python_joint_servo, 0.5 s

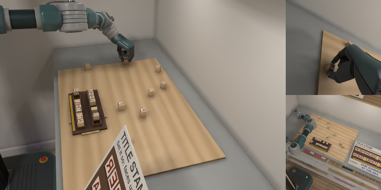R joints 87 -1 -112 67 -123 73 -77, 637 104 38, 0 0 -100, 93 -38 0, 9, tips 15 29 125, 15 63 126, 7 44 74, -10 40 66, -21 39 59. Torso joints 672. Base. Camera 390 -1030 643, 23 78 -58, 96 -27 1
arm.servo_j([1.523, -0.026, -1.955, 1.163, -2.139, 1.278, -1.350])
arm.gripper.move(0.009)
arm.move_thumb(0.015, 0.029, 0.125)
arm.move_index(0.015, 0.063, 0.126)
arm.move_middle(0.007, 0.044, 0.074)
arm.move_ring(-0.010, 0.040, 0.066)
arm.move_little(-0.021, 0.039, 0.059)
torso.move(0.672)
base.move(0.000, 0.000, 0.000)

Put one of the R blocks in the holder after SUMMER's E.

arm.servo_j([1.590, 0.018, -1.927, 1.250, -2.106, 1.317, -1.363])
arm.gripper.move(0.000)
arm.move_thumb(0.016, 0.045, 0.120)
arm.move_index(0.017, 0.049, 0.121)
arm.move_middle(0.007, 0.044, 0.068)
arm.move_ring(-0.010, 0.040, 0.060)
arm.move_little(-0.020, 0.040, 0.055)
